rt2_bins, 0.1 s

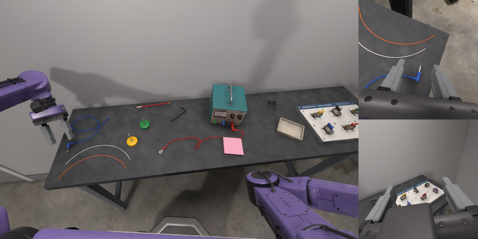R 349 -591 1122, 89 -46 -7, -44 -89 13, 94. L 415 467 918, -57 -26 -78, -39 92 -2, 53. Base. Camera 125 3 1446, 60 3 -80, 4 -100 0

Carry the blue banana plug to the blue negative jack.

0 128 128 128 128 128 128 0 128 130 126 128 128 126 111 128 128 128
